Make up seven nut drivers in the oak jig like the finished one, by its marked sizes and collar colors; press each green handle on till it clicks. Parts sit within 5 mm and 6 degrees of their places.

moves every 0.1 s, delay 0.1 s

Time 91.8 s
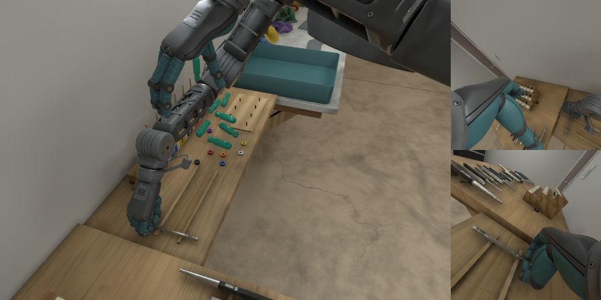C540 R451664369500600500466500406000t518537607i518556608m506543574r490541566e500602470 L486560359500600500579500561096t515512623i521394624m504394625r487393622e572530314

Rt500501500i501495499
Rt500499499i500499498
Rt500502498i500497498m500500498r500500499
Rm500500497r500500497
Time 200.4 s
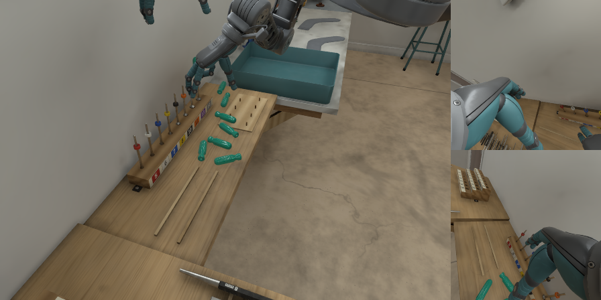C540 R491600435499600501404499471096t515488623i524606624m506606626r490540566e545595517 L476542407500600500592500539096t515512623i521394624m504394625r487393622e548512342

B486486463
B480478446
B477473437
B478472436
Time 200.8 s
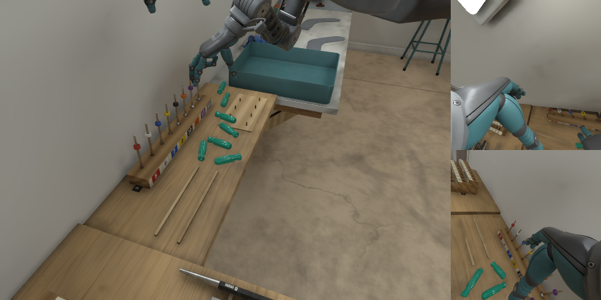C540 R492600458499600501401499483096t515488623i524606624m506606626r490540566e556595532 L474542432500600500596500527096t515512623i521394624m504394625r487393622e537512358

B482474443
B488480458
B494490477
R500500498
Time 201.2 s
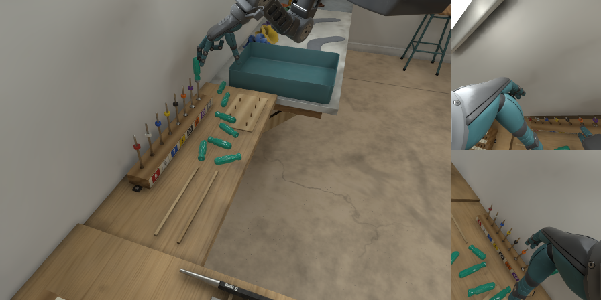C540 R496600481499600501400499496096t515488623i524606624m506606626r490540566e569595547 L475542458500600500599500514096t515512623i521394624m504394625r487393622e528512377

hold
hold
hold
hold
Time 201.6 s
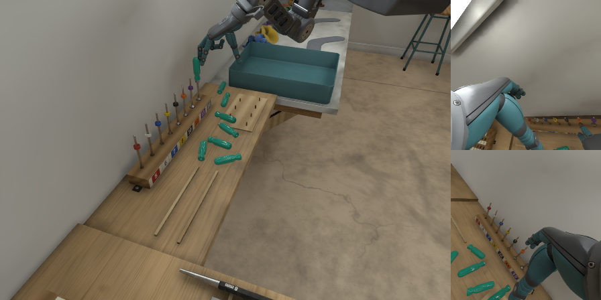C540 R495600480499600501400499496096t515488623i524606624m506606626r490540566e568595546 L474542457500600500599500515096t515512623i521394624m504394625r487393622e528512376

hold
R500503500e500503500 L500503500e500503500
R500510500e500510500 L500510500e500510500
R500519500e501518500 L500519500e500519500
R500526500e502522501 L500526500e500524500
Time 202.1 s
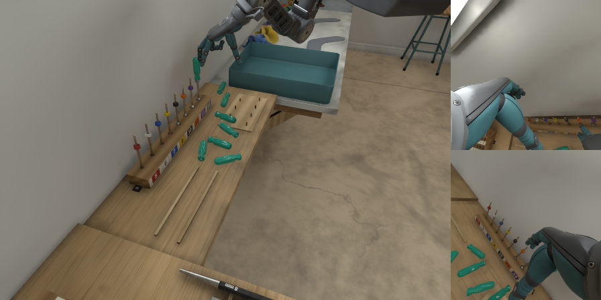C540 R495603480499600501400499496096t515488623i524606624m506606626r490540566e569598546 L474545457500600500599500515096t515512623i521394624m504394625r487393622e528516376

R500528500e502523502 L500528500e500525499
R500526500e501523502 L500526500e500524500
R500523500e500523500 L500523500e500523500
R500519500e499523499 L500519500e500521500
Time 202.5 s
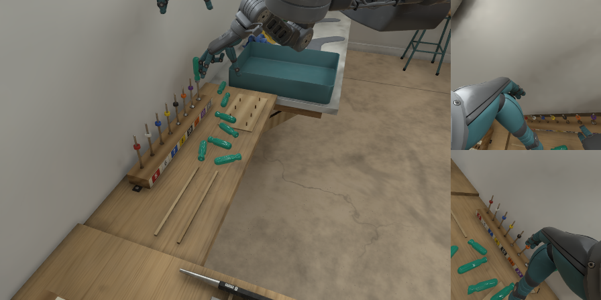C540 R495613480499600501400499496096t515488623i524606624m506606626r490540566e569607547 L474555457500600500599500515096t515512623i521394624m504394625r487393622e528526376

R500512500e497520498 L500513500e500516501
hold
hold
L500499500
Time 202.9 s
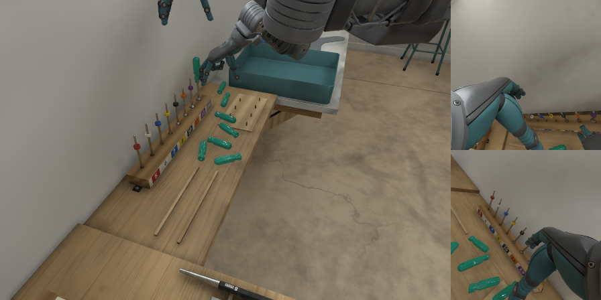C540 R495617480499600501400499496096t515488623i524606624m506606626r490540566e568612546 L474560457500600500599500514096t515512623i521394624m504394625r487393622e528530376

hold
hold
R500491500499496499500t500504501i500494501m500495499
R500483499499492497500t500512501i500485501m500488499
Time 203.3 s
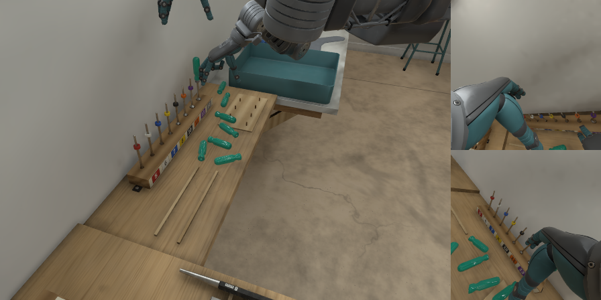C540 R495617480500600501400500494096t515489623i524604625m506605625r490540566e568612546 L475560457500600500599500514096t515512623i521394624m504394625r487393622e528530376

R500481493498486495500i500486501m500488500
R501488485498481493500t500513500i500488500m500487500
R502505481498477492500t500512500i500489500m500487501
R503522482498476491500t500513500i500489500m500488500
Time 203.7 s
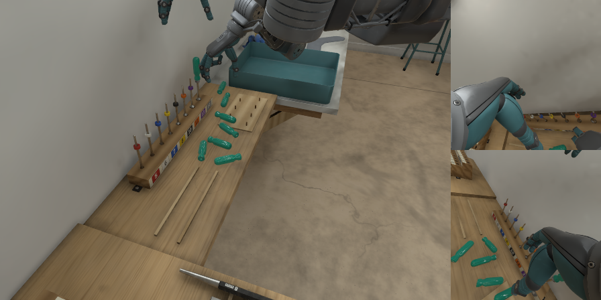C540 R496612475508600499405508470069t515504624i524587626m506589625r490540566e562611544 L474559457500600500599500515096t515512623i521394624m504394625r487393622e528530376

R504539486499477491500t500504500i500499500m500499500
R504548488499480492500t500508500i500498500m500498500r500500499
R505554491500483494500t499500500r500500501
R506555494500486495500t500504500i500495500m500495500r500500499
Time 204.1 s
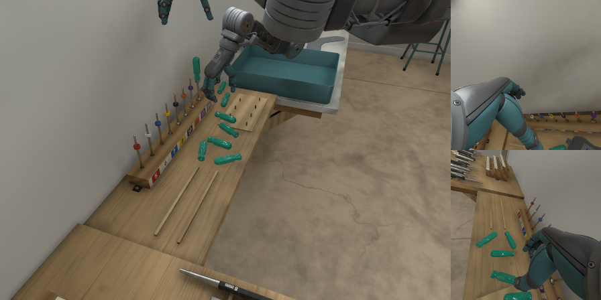C540 R498630471520598503419518445055t515513624i524582626m506584625r490540566e563611547 L474560457500600500599500515096t515512623i521394624m504394625r487393622e528530376

R506552498500490496500t500501500i500497500m500496500r500500501
R506546499500493498500t500504500m500498500r500500499
R505536501500496499500t500499500r500500501
R504526502t499500500m500499500
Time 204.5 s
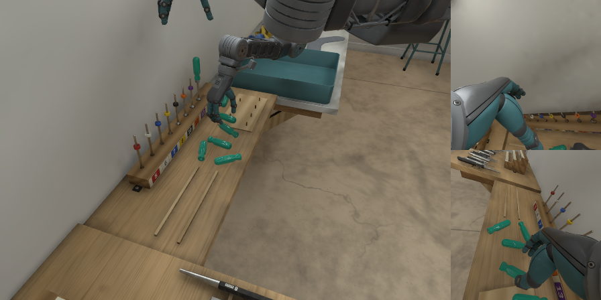C540 R500647470523597506426521436050t515515624i524579626m506580625r490540566e566611549 L474560457500600500599500515096t515512623i521394624m504394625r487393622e528530376

R501513502t500499500
hold
hold
hold
R501507500t500505500i500495500m501495500
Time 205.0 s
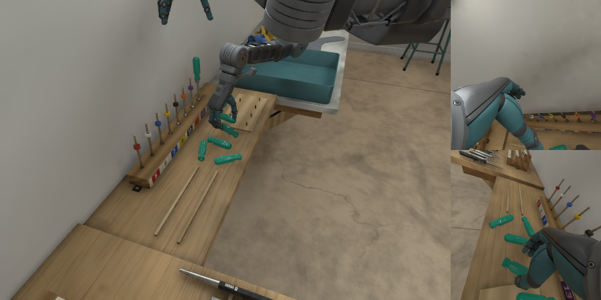C540 R501652471523597506427521436050t515514624i524579626m506579625r490540566e567611550 L474560457500600500599500514096t515512623i521394624m504394625r487393622e528530376

R502514501
R503519502t500505500i500494500m500495500
R503518503t500504500i500494500m500495500
R502514502t500504500i500494500m500495500
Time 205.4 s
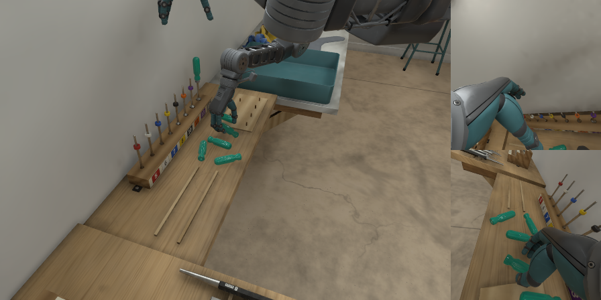C540 R502658471523597506427522436039t515519624i524572626m506573625r490540566e569612551 L474560457500600500599500515096t515512623i521394624m504394625r487393622e528530376

R501509501t500504500i500494500m500495500
Rt500504500i500494500m500495500
R500501500t500504500i500494500m500495500
Rt500505500i500494500m500495500
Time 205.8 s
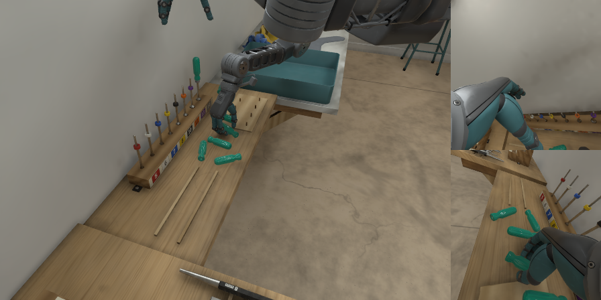C540 R502660472523597506427521436027t515524625i524565626m506567625r490540566e570612551 L474560457500600500599500515096t515512623i521394624m504394625r487393622e528530376

Rt500505500i500494500m500495500
Rt500501500i500499500m500495500
Rm500494500
Rt500508498i499495498m500497498r500500499
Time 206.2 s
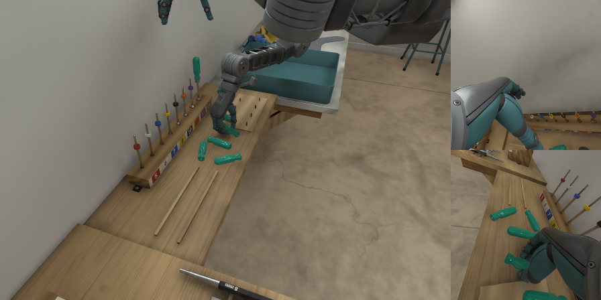C540 R502660472523597506427521436023t515524625i524563626m507562626r490540566e570612551 L474560457500600500599500515096t515512623i521394624m504394625r487393622e528530376

Rt501516496i499491497m499496497r500500497
Rt502521494i498490497m499493496
Rr500500497
Rr500500497
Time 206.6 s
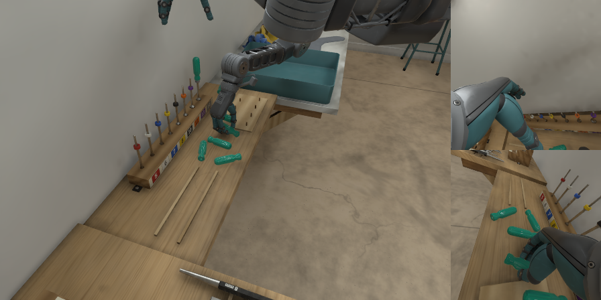C540 R502660472523597506427521436020t515527624i523561625m506562625r490540563e570612551 L474560457500600500599500514096t515512623i521394624m504394625r487393622e528530376

Rt502518495i499490497
Rr500500497
R500494500500499500500
R500483500501499501500r500501497
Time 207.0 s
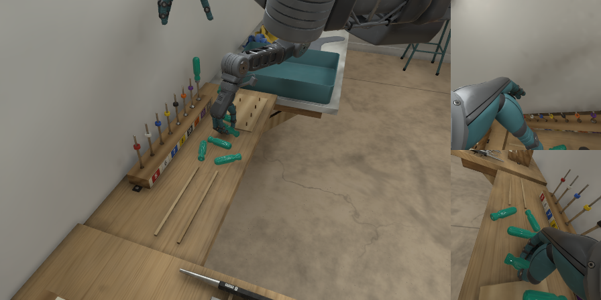C540 R502660472523597506427521436020t515527624i524561626m506562625r490541560e570612551 L474560457500600500599500514096t515512623i521394624m504394625r487393622e528530376

R500466500505497505500
R500451500511495512500
R499442500517492519500r500501498
R497441502520490523500
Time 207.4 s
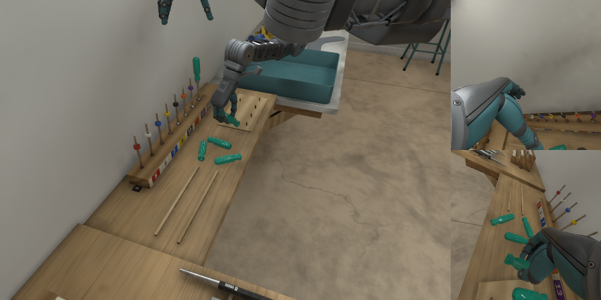C540 R501643472508598520428519433020t515527624i524561626m506562625r490542558e565611552 L474560457500600500599500514096t515512623i521394624m504394625r487393622e528530376

R495444505521490525500
R493448508520490526500
R491452510520489528500
R487455514519489529500
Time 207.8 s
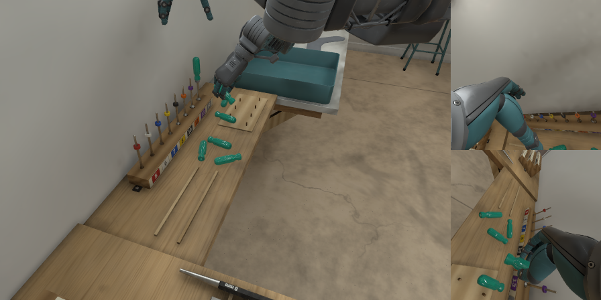C540 R497621476470584544432513428020t515527624i524561626m506562625r490542557e555607553 L474560457500600500599500515096t515512623i521394624m504394625r487393622e528530376

R483459518518489530500
R478464522517489530500
R472473527516489530500
R465484532514489530500
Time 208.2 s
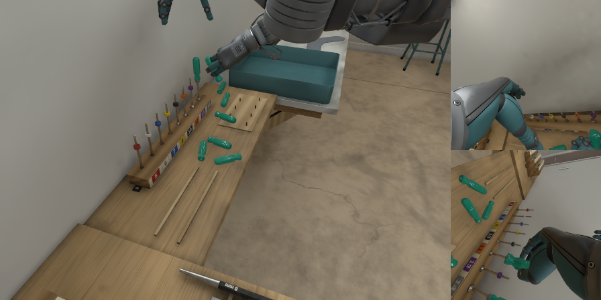C540 R487605485433552553440504420020t515527624i524561626m506562625r490542557e548600564 L474560457500600500599500514096t515512623i521394624m504394625r487393622e528530376

R461500534512490529500
R461518531509491527500
R468528524507493521500e506483527
R479528515504495512500
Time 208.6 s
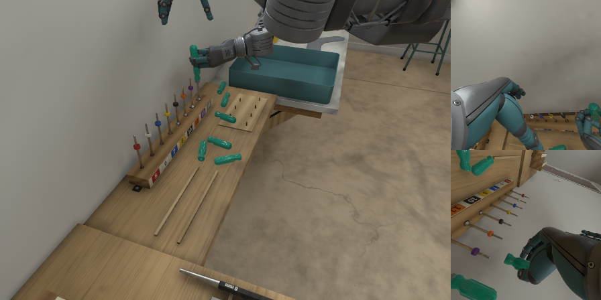C540 R472608497414516549450496414020t515527624i524561626m506562625r490542556e550591581 L475560457500600500599500514096t515512623i521394624m504394625r487393622e528530376

R488518507502497505500
R495509503500499501500
R499502501
hold
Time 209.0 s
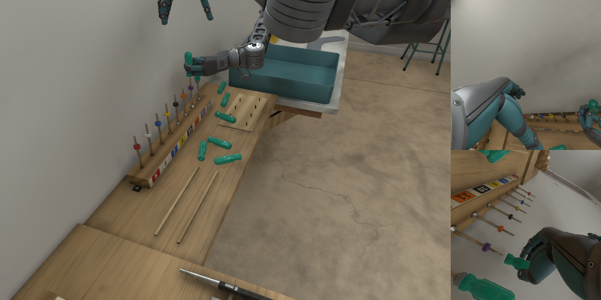C540 R469612499412511547452495412020t515527624i524561626m506562625r490542556e550590582 L474560457500600500599500515096t515512623i521394624m504394625r487393622e528530376

hold
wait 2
R500502499
R500504498
R501506498
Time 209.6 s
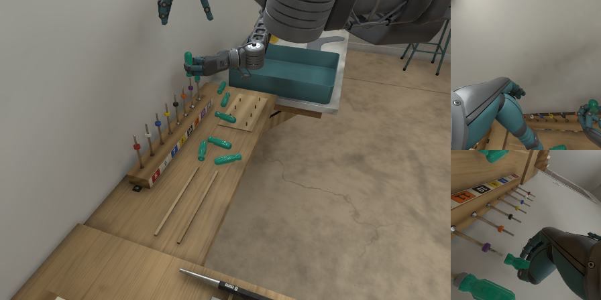C540 R469613498412511547452495412020t515527624i524561626m506562625r490542556e550590582 L474560457500600500599500515096t515512623i521394624m504394625r487393622e528530376

R500506500
R500507501
R500507501
R500505500499500500500
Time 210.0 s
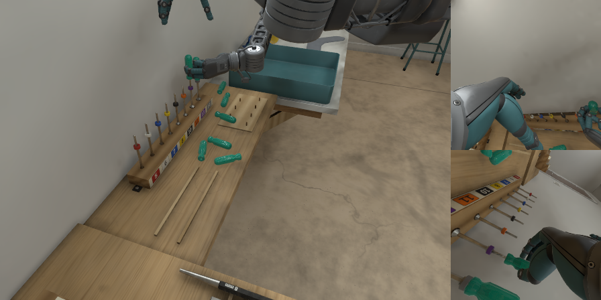C540 R469615498413511547452495412020t515527624i524561626m506562625r490542556e551591581 L474560457500600500599500514096t515512623i521394624m504394625r487393622e528530376

Rt503518495r500501499
hold
hold
R500503500499500499500t503523493i498487495m500491496
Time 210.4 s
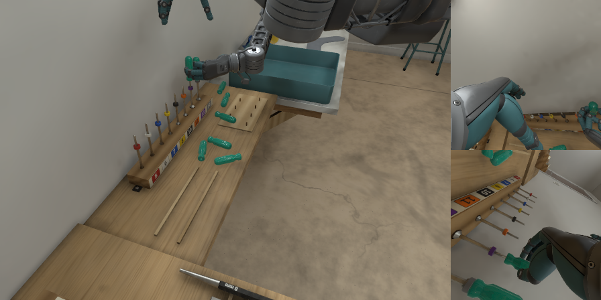C540 R469616498412512547452494412020t515527624i524561626m506562625r490543556e551591581 L474560457500600500599500514096t515512623i521394624m504394625r487393622e528530376

R500507501498500498500t505535486i497481492m499485493r500500501
R499512501t506541481i496478490m499482491
R499515500499500499500t506542480i495478490m499482491
R500516500500500499500m499482491
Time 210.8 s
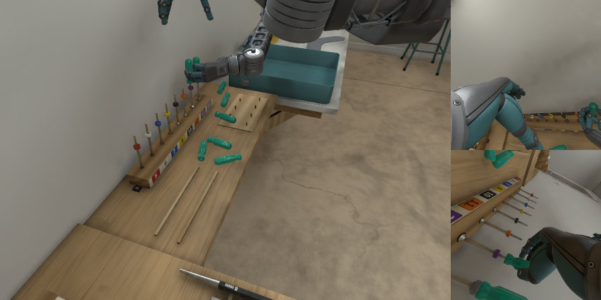C540 R469620499413514547452494412018t515528624i525560625m506562625r490543556e551592581 L474560457500600500599500515096t515512623i521394624m504394625r487393622e528530376

R502516500i495478490r500500499
R502516501500500498500
R502517501500500497500
R503517502
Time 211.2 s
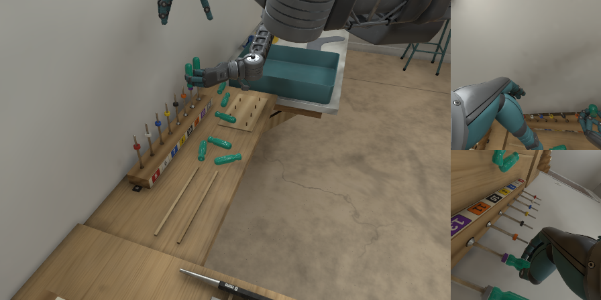C540 R468624498413515547452494412018t511528624i520560625m503562625r490543556e552593580 L474559457500600500599500515096t515512623i521394624m504394625r487393622e528530376

R505518502t510541481i500478491m502481490
R505518502501500496500
R505518503
hold
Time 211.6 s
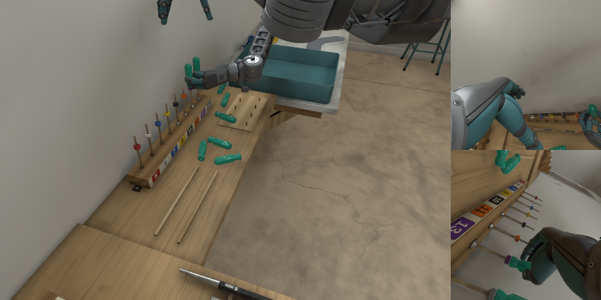C540 R469625498413516547452494412017t504529623i522559625m503562625r490543556e553593579 L474560457500600500599500515096t515512623i521394624m504394625r487393622e528530376

hold
hold
R503507502501500500500t508522494i499489496m501490496e497500500
R501498499500500503500t502499501i500504501m500499500e496499500
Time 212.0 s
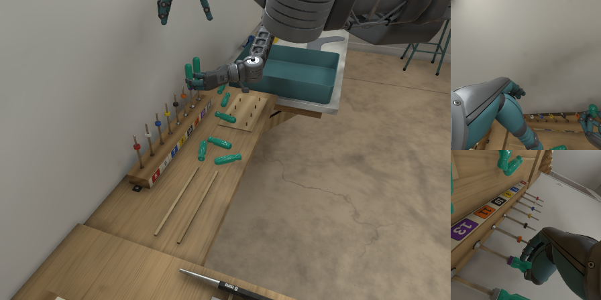C540 R469627499413516547452494412014t502530622i523555624m503562625r490543556e552593579 L474560457500600500599500515096t515512623i521394624m504394625r487393622e528530376

R500497499t502497500i500506501m500502500
Rt502495500i499508501m500503500
R498497500t505490500i500514500m500510499r500499502
R500498499t508491501i500513500m502509500r500498506
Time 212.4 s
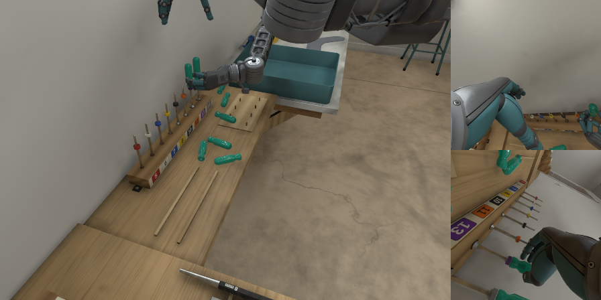C540 R469626498413514547452493412026t504524623i522564625m503567625r490543556e552593579 L474559457500600500599500514096t515512623i521394624m504394625r487393622e528530376

R507493496t509495501i501509500m502506500r500497507
R515486492499500500500t507500501m502502500r500498507
R525473485498497501500r500499505
R529463479496494502500t502501500m501500500
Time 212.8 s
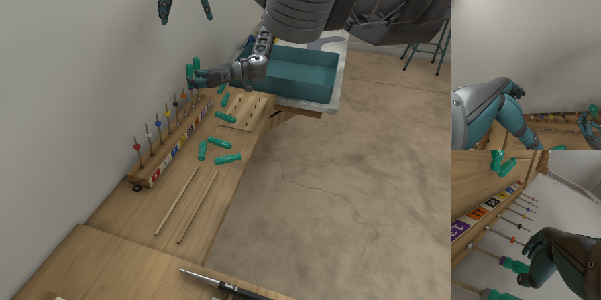C540 R474620495412514545453492412038t513520624i523573625m505573625r490540564e553594579 L474559457500600500599500514096t515512623i521394624m504394625r487393622e528530376

R525455475494490502500
R514454473492488503500t501501500
R494462472492488503500e485492499
R479476473493489502500
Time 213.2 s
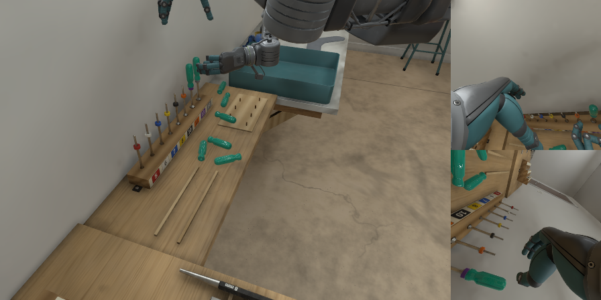C540 R480603484406515530467482407037t514521624i523573625m506573625r490540565e551592580 L475560457500600500599500515096t515512623i521394624m504394625r487393622e528530376

R477493479495492501500
R487508487497495501500
R496511494
hold
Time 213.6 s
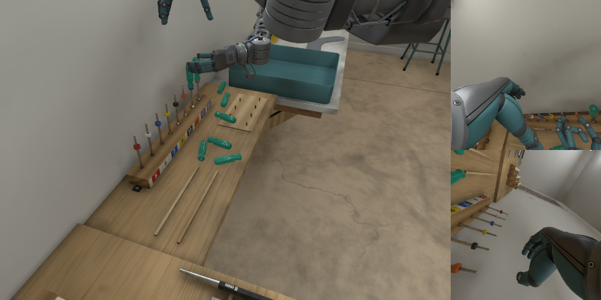C540 R474603477404515522475477406037t514521624i523573625m506573625r490540566e547592578 L475560457500600500599500515096t515512623i521394624m504394625r487393622e528530376

hold
hold
hold
R500490498497502496500t501493500i500506500m500507500
R501481495494505491500
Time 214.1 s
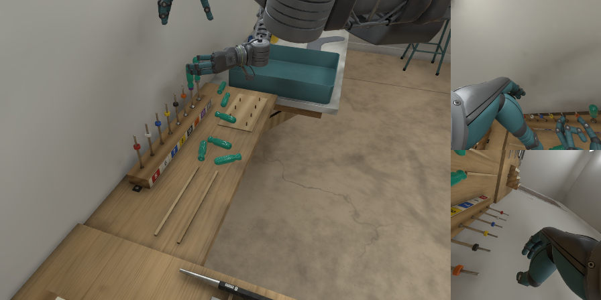C540 R474603477404515522475477406037t515521624i523573625m506573625r490540566e547592577 L474560457500600500599500514096t515512623i521394624m504394625r487393622e528530376

R504482482489509483500
R508495470485512477500
R510512464481515474500e499528444
R508525469479516474500
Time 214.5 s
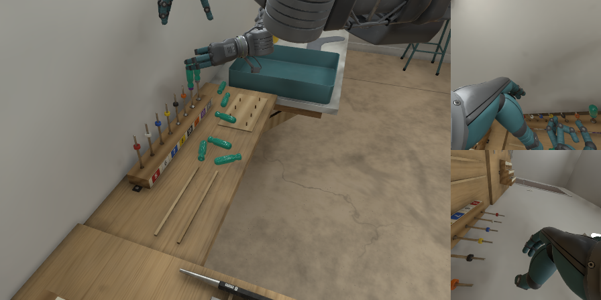C540 R476600469414542529456471415050t515514624i523579625m506580625r490540566e545599562 L474560457500600500599500515096t515512623i521394624m504394625r487393622e528530376

R505532475477516475500
R504534478475516476500
R503535480473516478500
R502535482472516479500
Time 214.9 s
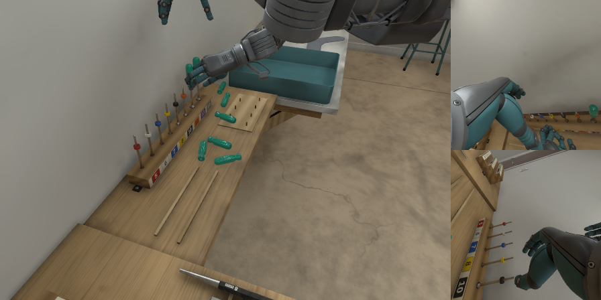C540 R479614459441577526429466439050t515514624i523579625m506580625r490540566e552607545 L474560457500600500599500515096t515512623i521394624m504394625r487393622e528530376

R502536483471516481500e523511480
R502538484470516482500e522509486
R503540485469516484500e515506495
R503542486469516486500e516505498
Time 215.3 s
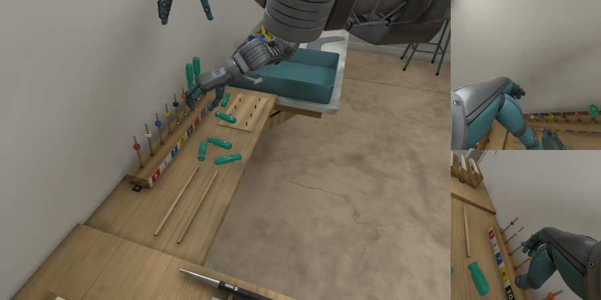C540 R481629451467595500410469471050t515514624i523579625m506580625r490540566e560611539 L474560457500600500599500515096t515512623i521394624m504394625r487393622e528530376

R502545487471515489500e519505498
R502546487473513491500e514503500
R501538490480509495500e507502501
R498527496488505497500
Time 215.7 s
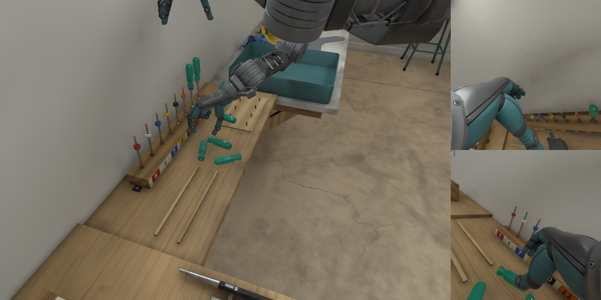C540 R482647445478592468403477500050t515514624i523579625m506580625r490540566e565612539 L475560457500600500599500515096t515512623i521394624m504394625r487393622e528530376

R499514498495502499500
R500505499498501500500
hold
hold
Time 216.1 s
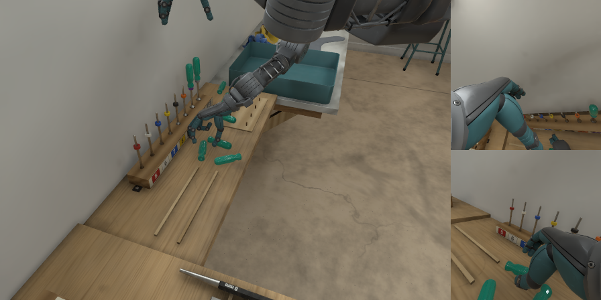C540 R482652444478590462403478505050t515514624i523579625m506580625r490540566e566613538 L474560457500600500599500515096t515512623i521394624m504394625r487393622e528530376

R498507500t500506500i500496500m500496500
R496514500
R496518501i500496500m500496500
R496517501t500504500i500496500m500496500
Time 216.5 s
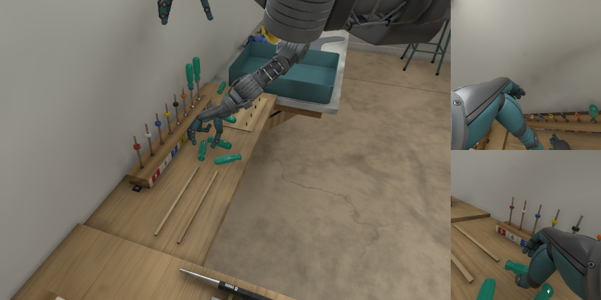C540 R481656444478590462403478505042t516519624i523576625m506576625r490540566e566613537 L474560457500600500599500515096t515512623i521394624m504394625r487393622e528530376

R497514501i500496500m500496500
R498509500t499503500m500496500
R499504499t499503500i500497500m500496500
R500502500500500499500t500503500i500497500m500496500
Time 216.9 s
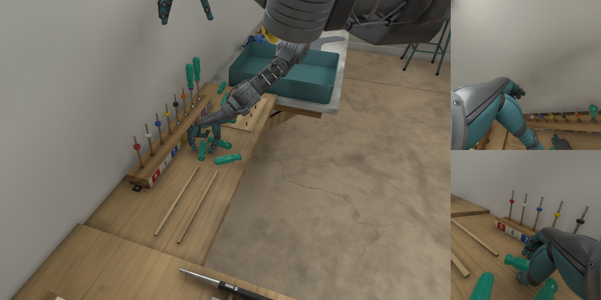C540 R480661444478590462403478505035t515522624i523571625m506572625r490540566e566613536 L474560457500600500599500515096t515512623i521394624m504394625r487393622e528530376

R500501500t500503500i500496500m500496500
Rt500503500m500496500
Rt499503500i500497500m500496500
Rt499503500i500497500m500496500
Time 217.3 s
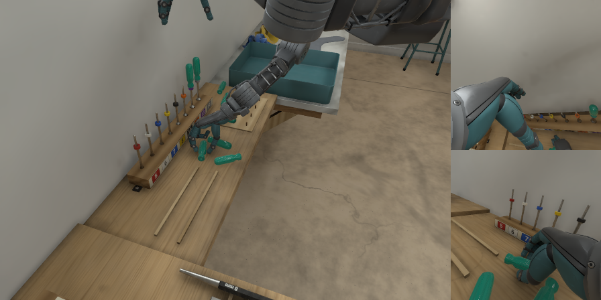C540 R480661444479590462402479505027t516525624i523567625m506567625r490540566e566613536 L474560457500600500599500514096t515512623i521394624m504394625r487393622e528530376

Rt499498500i500497500m500496500
Ri500497500m500496500
Ri500496500m500501500
hold
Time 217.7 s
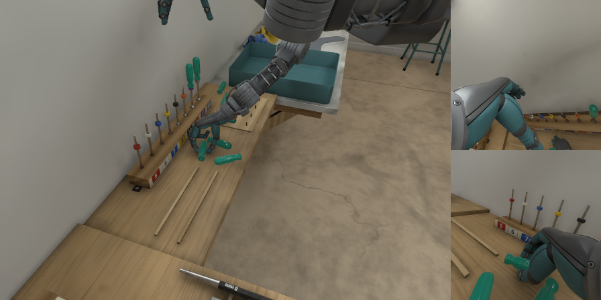C540 R480661444479590462402479505024t515525624i523564625m506563625r490540566e566613536 L474560457500600500599500514096t515512623i521394624m504394625r487393622e528530376

Ri500496500
Rt500504500i500499500m500497500
Rt501511498i499497499m500493498r500501498
R500494500501499500500t501517496i499494498m500491497r500500497
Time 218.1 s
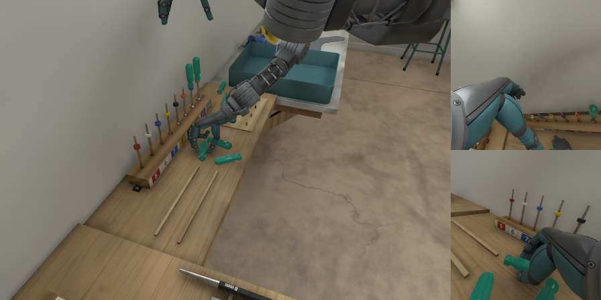C540 R480661444479590462402479505024t515524624i524562625m506565625r490540566e566613536 L474560457500600500599500515096t515512623i521394624m504394625r487393622e528530376

R500482501502499500500t501516496i499493497r500500497
R497466504509496501500t501511497i499494498m500494498r500500497e485496508
R495453509521490501500r500500497
R492449515532485503500t501512497
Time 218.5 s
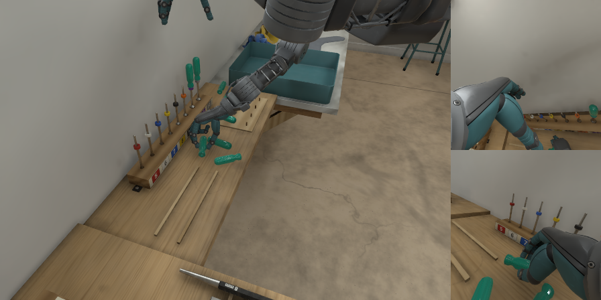C540 R480652445479593469402478499021t515527624i523562625m506562625r490540562e561611539 L475560457500600500599500514096t515512623i521394624m504394625r487393622e528530376

R492451518536483504500t501514497i499493498m500493498r500501497
R493459521538482506500t501516496i499492498m500492497
R492462523538482509500r500501497
R491466525537482511500r500501498e465480511
